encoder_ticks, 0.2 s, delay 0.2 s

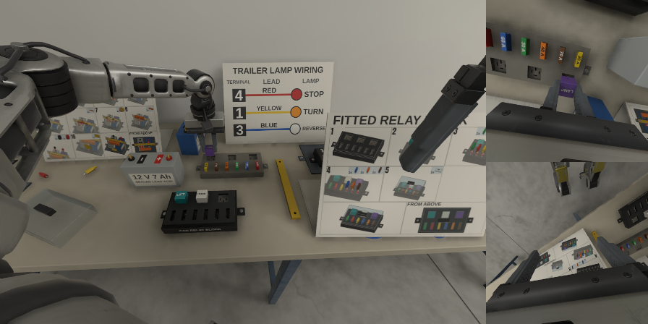R joints 137 44 -98 117 -49 97 -107, 308 -147 326, 0 0 -100, 0 100 0, 110. L joints 100 45 -114 77 -80 75 -128, 524 299 73, 0 0 -100, -38 92 0, 26. Torso joints 429. Base. Camera 118 29 448, 69 25 -68, 35 -94 0
3603,2547,928,3374,1487,3151,827,110,3180,2560,755,2928,1143,2903,595,26,429,0,0,2048

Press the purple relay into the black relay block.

3603,2547,928,3373,1487,3152,827,110,3261,2608,744,3152,1131,2926,763,16,429,0,0,2048
